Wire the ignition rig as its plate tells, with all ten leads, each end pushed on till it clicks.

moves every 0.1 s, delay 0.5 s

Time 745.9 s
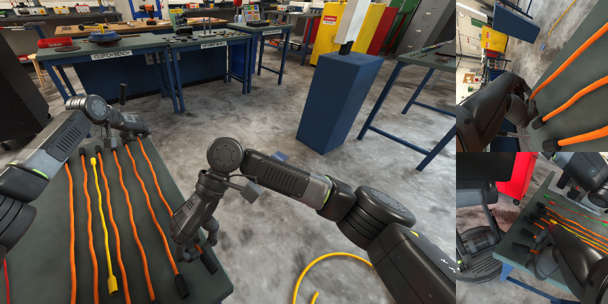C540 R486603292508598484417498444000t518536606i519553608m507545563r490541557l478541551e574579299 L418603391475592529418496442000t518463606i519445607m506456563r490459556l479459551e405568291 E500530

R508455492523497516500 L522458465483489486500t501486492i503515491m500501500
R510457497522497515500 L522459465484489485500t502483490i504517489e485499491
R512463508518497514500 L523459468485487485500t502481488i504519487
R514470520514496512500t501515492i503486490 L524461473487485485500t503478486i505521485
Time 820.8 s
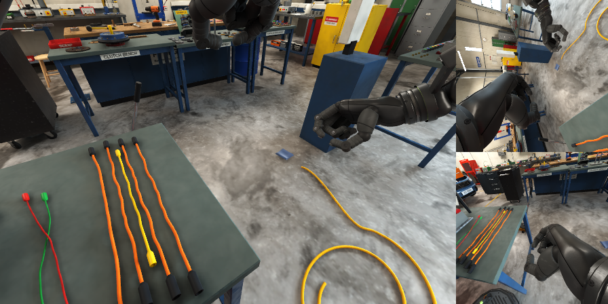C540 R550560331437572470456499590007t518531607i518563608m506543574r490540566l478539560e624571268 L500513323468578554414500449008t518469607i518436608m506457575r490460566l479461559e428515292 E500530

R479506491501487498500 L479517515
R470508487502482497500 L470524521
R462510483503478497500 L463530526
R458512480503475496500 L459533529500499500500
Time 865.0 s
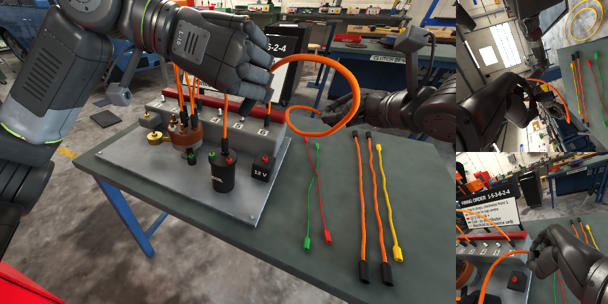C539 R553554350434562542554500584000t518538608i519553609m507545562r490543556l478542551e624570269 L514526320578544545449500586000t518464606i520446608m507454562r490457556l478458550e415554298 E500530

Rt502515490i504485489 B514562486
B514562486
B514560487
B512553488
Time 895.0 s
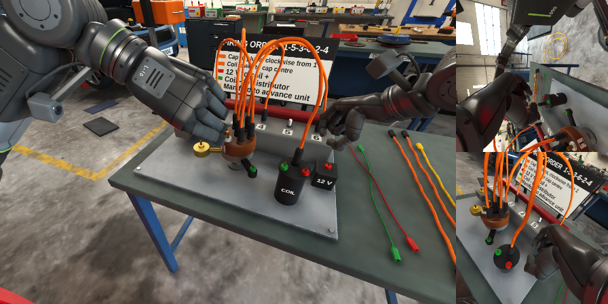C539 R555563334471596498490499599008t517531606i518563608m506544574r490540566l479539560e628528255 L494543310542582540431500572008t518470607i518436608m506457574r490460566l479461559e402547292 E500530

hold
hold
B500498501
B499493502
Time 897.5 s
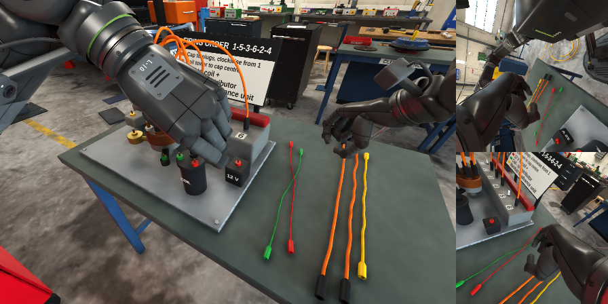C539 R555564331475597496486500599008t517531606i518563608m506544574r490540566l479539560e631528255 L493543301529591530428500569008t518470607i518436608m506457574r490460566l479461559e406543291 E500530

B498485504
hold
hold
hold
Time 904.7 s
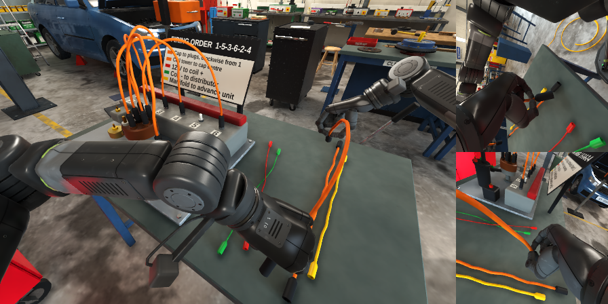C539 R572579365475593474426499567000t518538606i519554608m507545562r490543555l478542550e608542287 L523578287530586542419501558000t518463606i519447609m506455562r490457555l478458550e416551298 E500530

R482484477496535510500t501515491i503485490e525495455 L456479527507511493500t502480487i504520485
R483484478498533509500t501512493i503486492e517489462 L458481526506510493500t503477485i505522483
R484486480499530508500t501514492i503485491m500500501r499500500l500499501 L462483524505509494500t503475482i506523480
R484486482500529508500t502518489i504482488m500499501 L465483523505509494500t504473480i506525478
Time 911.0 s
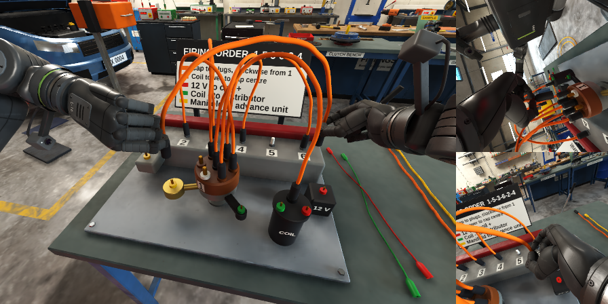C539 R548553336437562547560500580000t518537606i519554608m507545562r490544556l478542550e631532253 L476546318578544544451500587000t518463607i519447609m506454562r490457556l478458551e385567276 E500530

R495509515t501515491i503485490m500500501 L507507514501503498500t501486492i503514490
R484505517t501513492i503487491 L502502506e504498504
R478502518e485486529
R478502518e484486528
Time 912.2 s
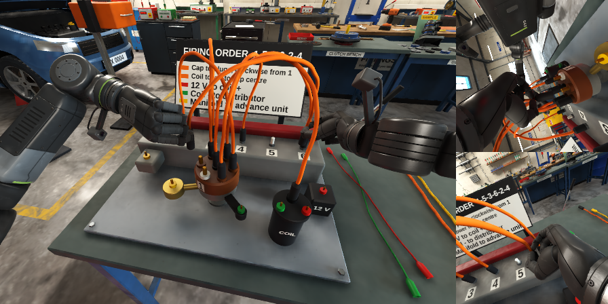C539 R544565353437557553565500576000t518537606i519554608m507545563r490544556l478542550e623533267 L483553332585538536461500592000t518463607i519447609m506455562r490457556l478458551e397571286 E500530

R488501509t503522485i505479484e487497512
R493500505t502518488i504482487m500500499r500500499e492498507
Rt501514492i503486491
Rt501513493i503487492
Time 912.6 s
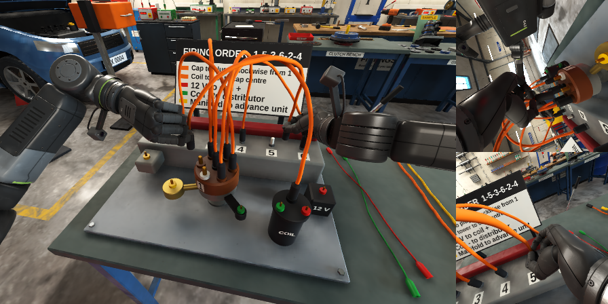C539 R536567361438557554565500576000t518537606i519554608m507545563r490544556l478542550e615532277 L483553332585538536461500592000t518463607i519447609m506455562r490457556l478458551e397571286 E500530

hold
R500499499
hold
hold
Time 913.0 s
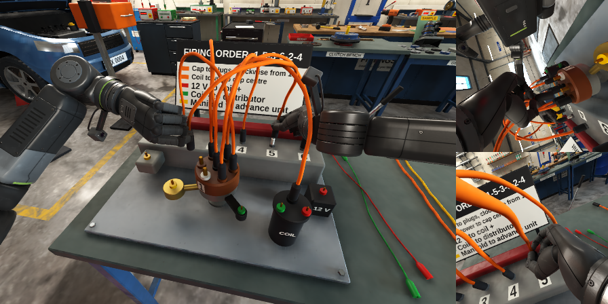C540 R532567364438557554565500576000t518538606i519554608m507545562r490544556l478542550e612530280 L483553332585538536461500592000t518463607i519447609m506455562r490457556l478458551e397571286 E500530

Rm500500501
L501499499
hold
hold
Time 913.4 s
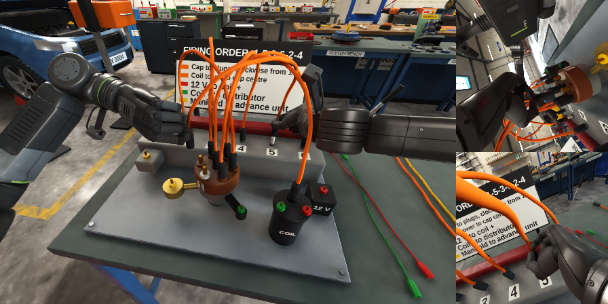C540 R532567364437557554565500576000t518537606i519554608m507545562r490543555l478542550e612530280 L483553332585538536461500592000t518463607i519447609m506455562r490457556l478458551e397570286 E500530

hold
R500500498 L500499499
R499502497
R500504498
R500504499
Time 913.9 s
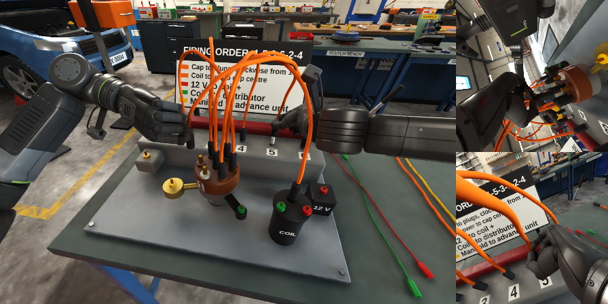C540 R532567364438557554565500576000t518537606i519554608m507545563r490543555l478542550e612530280 L483553332585538536461500592000t518463607i519447609m506455562r490457556l478458551e397570286 E500530

R500503499
R500503499
hold
hold
hold
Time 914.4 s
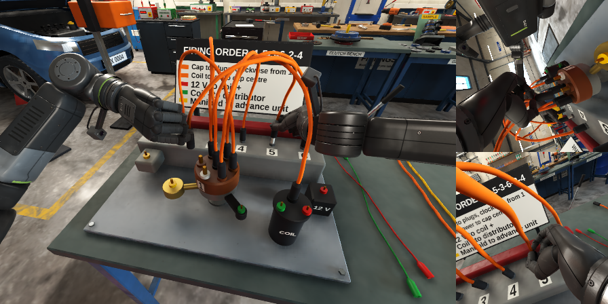C540 R531569364437557553565500576000t518537606i519554608m507545563r490543555l478542550e612531280 L483553332585538536461500592000t518463607i519447609m506455562r490457556l478458551e397570286 E500530

R500504499
R499510500
R499514500
R499518500t501516491i503484490
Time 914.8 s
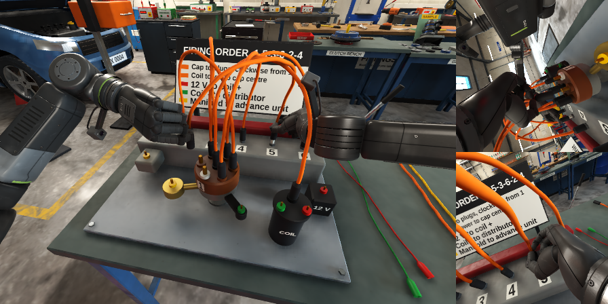C540 R531570364437557553565500576000t518537606i519554608m507545563r490543555l478542550e612532280 L483553332585538536461500592000t518463607i519447609m506455562r490457556l478458551e397570286 E500530

R500517501t502518489i504482488e499514505
R501521500t502521487i504480486e500518505
R502521500t503523485i505478484
Rt503525483i505476482
Rt503526482i505476481
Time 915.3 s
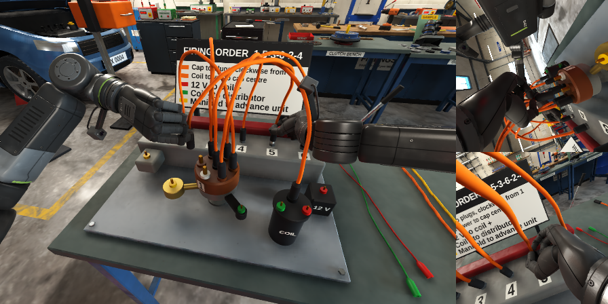C539 R531573364437556554565499576000t518537606i519554608m507545563r490543555l478542550e612534282 L483553332585538536461500592000t518463607i519447609m506455562r490457556l478458551e397571286 E500530

R501516499t503526483
hold
R501514499t502523485i504478484m500500501r500499501l500500501
R501511499499501500500t501512494i502490493m500499505r500498504l501498502
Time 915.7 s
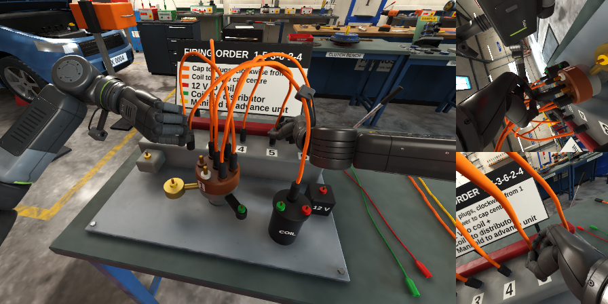C539 R531575365437555554565498576000t519538605i519554607m507545563r490543555l478542550e613538283 L483553333585538536461500592000t518463607i519447609m506455562r490457556l478458551e397571287 E500530

R500507499t499498501i499504500m500498508r500498507l501497505
R500503499500500500500t498492503i498510501m500500506l501498508 L502500500499500500500
R501500499t498491504i498511502m500500503 L504502500497501499500
R501498499t498491503i499509502m499500502r500500502 L508507501495501498500
R501495497i500502501m499500502r500500502 L509509501493500497500
R503495495t500500499m500500504r500500502 L509509501493500497500
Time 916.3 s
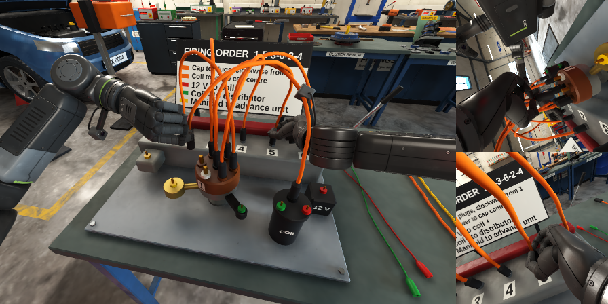C539 R531575365438556555565498576000t519538604i519554606m507544567r490541559l478540553e612538283 L483553333585538536461500592000t518463607i519447609m506455562r490457556l478458551e397571286 E500530

R507493492499500500500m500500503 L506507501495500498500
R511490489498500499500r500499501 L504504500497500499500
R516488484498500499500t500501500r500499501
R522487479498500499500e519494477 L500499499
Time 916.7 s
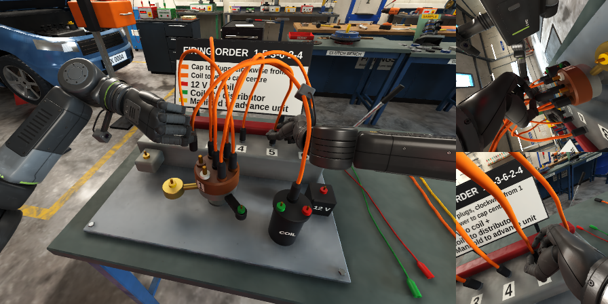C540 R531574364437556555565499576011t517528607i518565608m506544572r490541564l479539559e613538281 L486556333586538533462507592000t518463607i519447609m506455562r490457556l478458551e399573286 E500530

R530486472r500500501e524496466
R537484466
R542485463
R544483462i499501500
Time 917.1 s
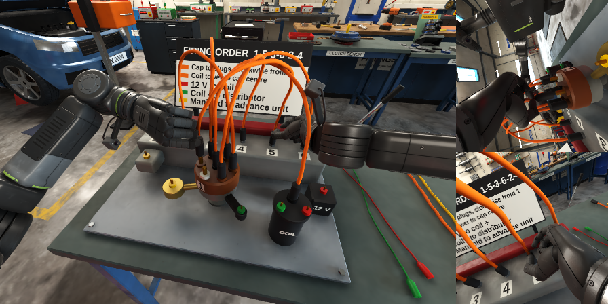C540 R535571360438557554565500576009t517529606i518564608m506543574r490540565l479539559e617536277 L487558333587538531462513592000t518463607i519447609m506455562r490457556l478458551e400575287 E500530

R538486467
R526490477
R512495489
R503498496
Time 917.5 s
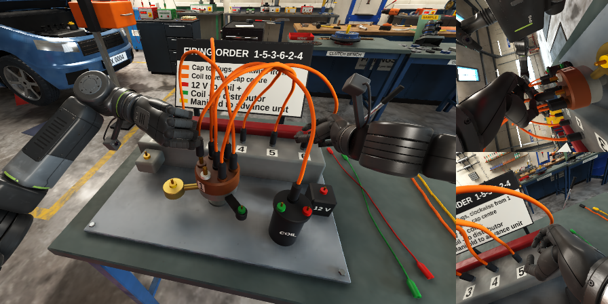C540 R549566348438558553565500576008t517530607i519562608m506543574r490540566l479539559e629537260 L487558334587538531462513592000t518463607i519447609m506455562r490457556l478458551e401575287 E500530

hold
hold
hold
hold
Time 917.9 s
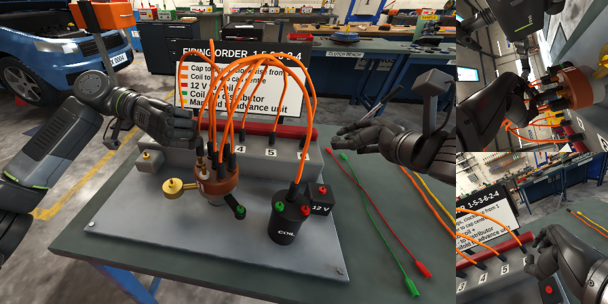C539 R561562339438558553565500576008t517530607i518564608m506544574r490540566l479539559e635543246 L487558334587538531462513592000t518463607i519447609m506455562r490457556l478458551e400575288 E500530

hold
hold
L499499499
hold
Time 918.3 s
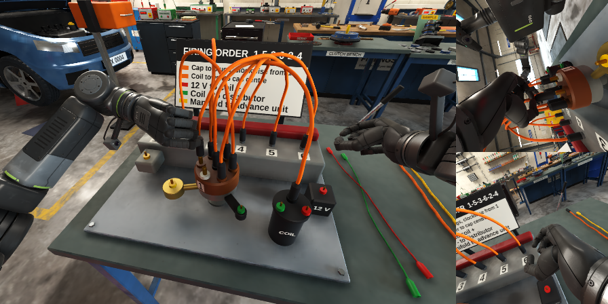C539 R561562339438558553565500576008t517530607i518564608m506544574r490540566l479539559e636543245 L487558334587538531462513592000t518463607i519447609m506455562r490457556l478458551e400575287 E500530

hold
L498501499500500499500
L498503499
L498504499499500499500
L499503499
L499503499
L499503499
L499502499
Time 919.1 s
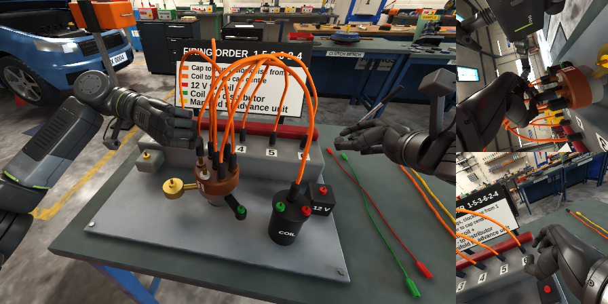C539 R561562339438558553565500576008t517530607i518564608m506544574r490540566l479539559e635543245 L487559334587538531462513592000t518463607i519447609m506455562r490457556l478458551e400576287 E500530

hold
hold
hold
L499504499
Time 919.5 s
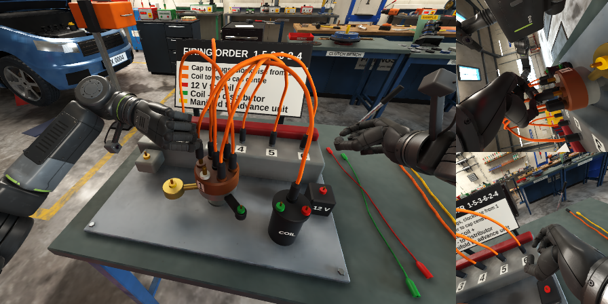C539 R561562339438558553565500576008t517530607i518564608m506544574r490540566l479539559e635543245 L487560334587538530462514592000t518463607i519447609m506455562r490457556l478458551e400577286 E500530

L499510500
L499513500
L500514500t502483490i504517488
L500515500t502481487i504519485e499505497
L500517500t503478485i505521483e499505497
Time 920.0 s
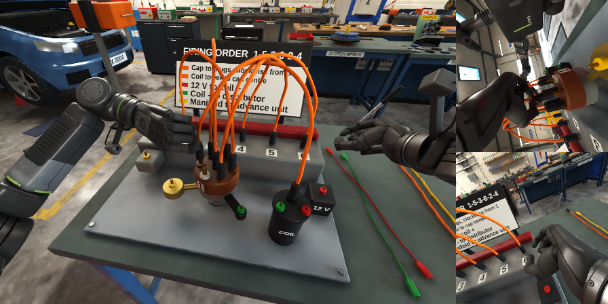C539 R561562339438558553565500576008t517530607i518564608m506544574r490540566l479539559e635543245 L487561334587538530462514592000t518463607i519447609m506455562r490457556l478458551e400577286 E500530

L500515500t503476483i506523481e499505498
Lt504474481i507525478
Lt504473480i507526477
hold
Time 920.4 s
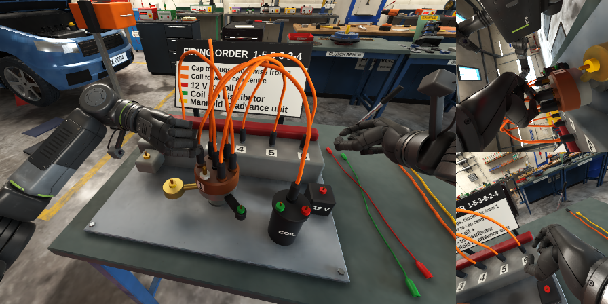C539 R561562339438558553565500576008t517530607i518564608m506544574r490540566l479539559e635543246 L487565334588537531462514592000t518463607i519447609m506455562r490457556l478458551e400579286 E500530

hold
R500496499499499499500 L500512499t503476482i506524480m500500501r500500501l501501501
R500494497499498498500 L500510499t502487492i503512490m500500502r500502503
R500489495498496496500 L500507499500500500500t500501498i500497497m500501507r500501505l501503505
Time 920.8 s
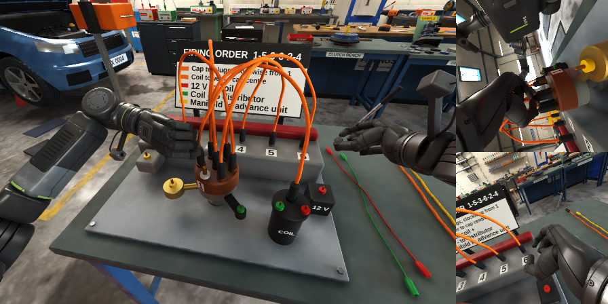C539 R561562339438558553565500576008t517530607i518564608m506544574r490540566l479539559e635543246 L486565335588536531462513592000t518463606i519446609m506455562r490457556l478458551e399579286 E500530

R500486492497494495500 L499503499t500508501i499491499m500501510r500502505l501502507
R500482490497492494500 L499500498t500510502i499490499r500501504
R500481488496491493500 L498495497t501505501i500495500m500500505r500500502l500500504
R501480486496491493500e500492494 L494491495502500500500t500503500i500497500r500500502
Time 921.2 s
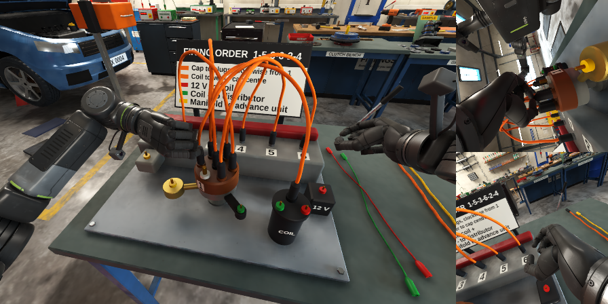C539 R561561338438559552564500577008t517530607i518564608m506544574r490540566l479539559e635543245 L486565335588537531462514592000t518462607i519446609m506455563r490458557l478459552e399579286 E500530

R501480486496491493500 L488488494503500501500t500500499r500500502
R500481487496491493500 L480481489505499502500i499500500m500500501
R500481488496491493500 L474474483506499505500r500500502
R500481487496491493500 L475468473503497510500
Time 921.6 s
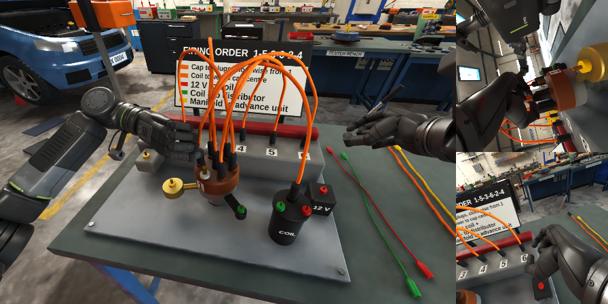C540 R562555334439567543556499583008t517530607i518564608m506544574r490540566l479539559e636542243 L486565334588537531462514592009t518470607i518436607m506456573r490459563l479461558e399579285 E500530

R501481487496491493500 L482467464499494515500e475468487
R501481487497491494500 L494469455494490520500e479461489
R501483488497492494500 L504472453490489522500e488459495
R501486491497493495500 L508478460490490519500
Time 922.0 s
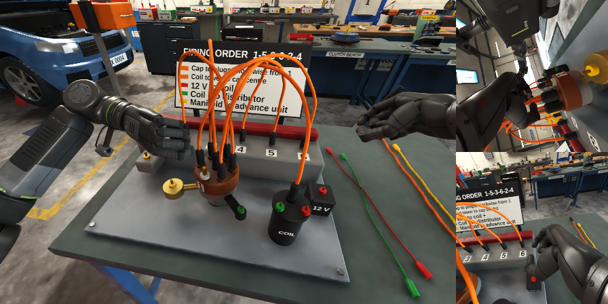C539 R563548329441575531545498589008t517530607i518564608m506544574r490540566l479539559e636540242 L479558330586538534461506592009t518470606i518436607m506457574r490459565l479461559e394575282 E500530

R501491494498495497500 L506486472492492514500
R499495497499498498500 L503492485495495508500
L501496493
hold
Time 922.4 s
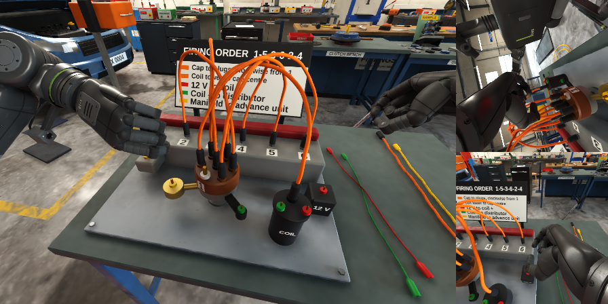C539 R563541324446581521534499594008t517530607i518564608m506544574r490540566l479539559e635537242 L475547314569561540449501586009t518470606i518436608m506457574r490459566l479461559e386560278 E500530

R500499499
hold
R500499499
hold
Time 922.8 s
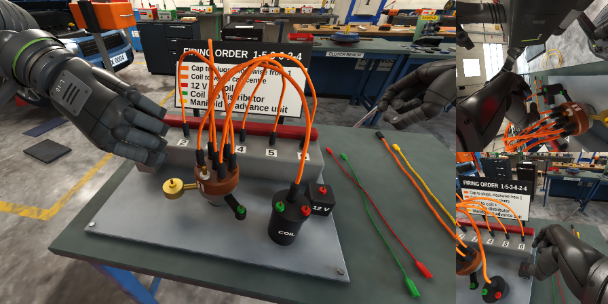C539 R563539322448584517530500595008t517530607i518564608m506544574r490540566l479539559e634535243 L477543306556573540442499582009t518470606i518436608m506457574r490459566l479461559e386553279 E500530

B499498501
B497493504
B494484509
B491475514
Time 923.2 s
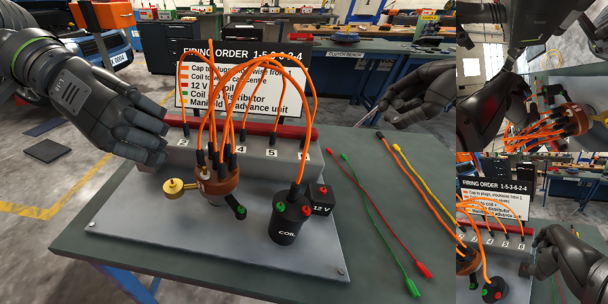C539 R564539322448583517531500595008t517530607i518564608m506544574r490540566l479539559e635535243 L477543306556572540443500582009t518470606i518436608m506457574r490459566l479461559e386553279 E500530

B488467519
B485460524
B483453527
B481447531
B480442534
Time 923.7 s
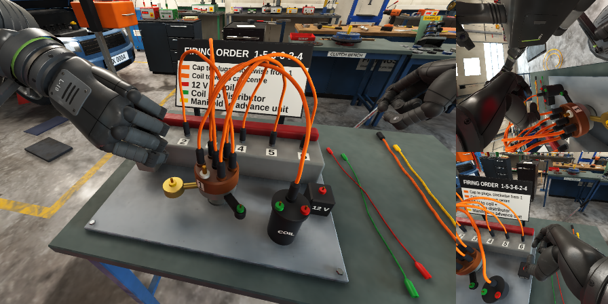C539 R564539322448584517531500595008t517530607i518564608m506544574r490540566l479539559e637535243 L477543306557572540443500582009t518470606i518436608m506457574r490459566l479461559e389553277 E500530

B478437537
B477434538
L502499499 B476432539
B476431540
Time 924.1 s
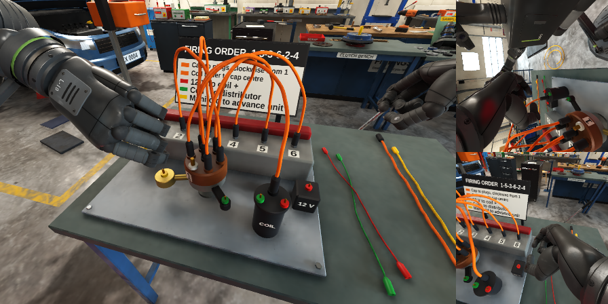C539 R564539322448584517531499595008t517530607i518564608m506544574r490540566l479539559e638535243 L477543306557572540443500582009t518470606i518436608m506457574r490459566l479461559e389553277 E500530

B475430541
B476432540
B477434538
B478436536
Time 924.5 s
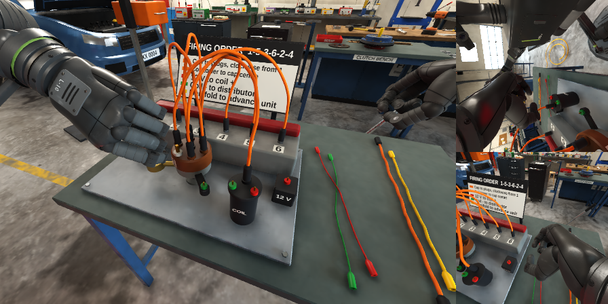C539 R564539322448584517531500595008t517530607i518564608m506544574r490540566l479539559e638535244 L477543306557572540443500582009t518470606i518436608m506457574r490459566l479461559e389553276 E500530

B479441534
B481448531
B483453528
B485460523
